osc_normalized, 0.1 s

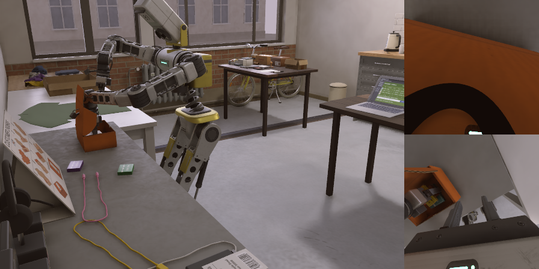R 410 -178 171, 18 0 -98, -34 -94 -6, 45. L 501 8 20, 0 0 -100, -1 -100 0, 89. Base. Camera 771 1696 563, -43 -85 -31, -89 46 -2

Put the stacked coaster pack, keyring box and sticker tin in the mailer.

[0.000, 0.000, 0.000, 0.000, 0.000, 0.000, 0.27, 0.006, 0.001, -0.004, 0.000, 0.000, 0.000, -0.97, 0.000, 0.000, 0.000]
